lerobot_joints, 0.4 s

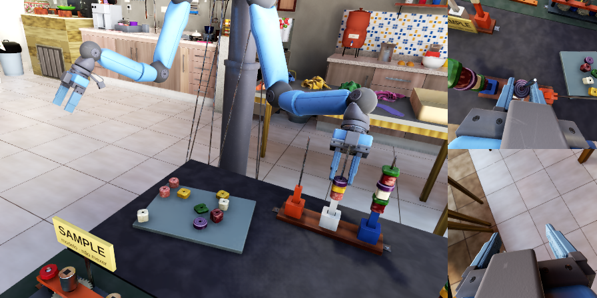R joints 0 17 99 0 -81 0, 651 -216 188, 58 0 -82, 0 -100 0, 94. L joints 75 21 87 34 -86 -56, 341 712 167, 62 17 -76, 26 -97 0, 33. Torso joints 698. Base. Camera 1034 890 536, -69 -58 -43, -66 75 6
{"right_j1.pos": 0.0, "right_j2.pos": 16.8, "right_j3.pos": 99.0, "right_j4.pos": 0.2, "right_j5.pos": -80.6, "right_j6.pos": 0.1, "right_grip.pos": 100, "left_j1.pos": 75.1, "left_j2.pos": 20.6, "left_j3.pos": 87.2, "left_j4.pos": 34.1, "left_j5.pos": -85.8, "left_j6.pos": -56.1, "left_grip.pos": 35, "t1.pos": 698.1, "forward.pos": 0.0, "left.pos": 0.0, "turn_left.pos": 0.0}

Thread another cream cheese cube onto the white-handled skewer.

{"right_j1.pos": 0.1, "right_j2.pos": 16.8, "right_j3.pos": 99.1, "right_j4.pos": 0.2, "right_j5.pos": -80.7, "right_j6.pos": 0.1, "right_grip.pos": 100, "left_j1.pos": 75.1, "left_j2.pos": 20.4, "left_j3.pos": 87.3, "left_j4.pos": 34.0, "left_j5.pos": -85.9, "left_j6.pos": -56.2, "left_grip.pos": 47, "t1.pos": 698.0, "forward.pos": 0.0, "left.pos": -0.1, "turn_left.pos": 0.0}
